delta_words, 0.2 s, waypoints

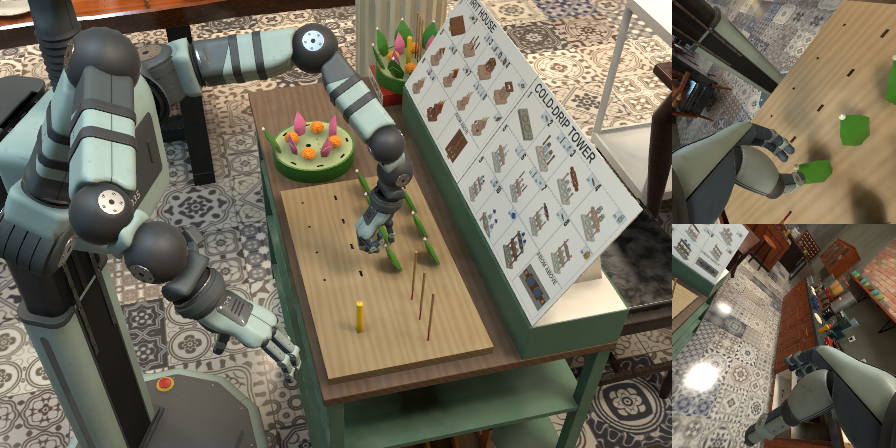R -116 776 588, 0 100 0, 97 0 -24, 81, tips 13 -10 103, 18 89 104, 3 90 105, -11 90 102. L 76 1109 1128, 40 91 9, 89 -41 20, 24, tips 12 -21 105, 20 -58 105, 6 -58 105, -8 -34 55. Base. Camera 1214, -1 68 73, 100 2 0

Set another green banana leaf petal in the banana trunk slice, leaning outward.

R right 0 tipaway 0 L right 10 down 24 away 2 tipaway 0 close 1t500498500i500501500m500500500r500500500 B500500500
